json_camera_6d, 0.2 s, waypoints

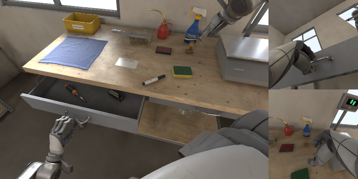R 321 -253 615, -32 41 86, 64 -58 51, 53, tips 13 16 134, 25 85 136, 6 85 135, -11 85 131. L -305 166 673, 35 -61 71, 14 78 61, 26, tips 15 -31 133, 22 -74 135, 6 -72 134, -11 -80 131. Camera 668, 0 -65 -76
{"right": {"position": [0.321, -0.253, 0.615], "rotation": [-0.703, -0.707, 0.077, 0.638, -0.578, 0.510], "gripper": 0.053, "thumb": [0.013, 0.016, 0.134], "index": [0.025, 0.085, 0.136], "middle": [0.006, 0.085, 0.135], "ring": [-0.011, 0.085, 0.131]}, "left": {"position": [-0.305, 0.166, 0.673], "rotation": [0.926, 0.114, -0.360, 0.140, 0.782, 0.608], "gripper": 0.026, "thumb": [0.015, -0.031, 0.133], "index": [0.022, -0.074, 0.135], "middle": [0.006, -0.072, 0.134], "ring": [-0.011, -0.080, 0.131]}}

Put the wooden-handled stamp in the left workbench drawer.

{"right": {"position": [0.338, -0.285, 0.659], "rotation": [-0.786, -0.612, 0.091, 0.587, -0.693, 0.418], "gripper": 0.046, "thumb": [0.013, 0.015, 0.134], "index": [0.025, 0.083, 0.136], "middle": [0.006, 0.082, 0.135], "ring": [-0.011, 0.083, 0.131]}, "left": {"position": [-0.305, 0.190, 0.650], "rotation": [0.926, 0.115, -0.361, 0.140, 0.781, 0.609], "gripper": 0.034, "thumb": [0.015, -0.026, 0.134], "index": [0.025, -0.075, 0.136], "middle": [0.006, -0.075, 0.135], "ring": [-0.011, -0.084, 0.132]}}
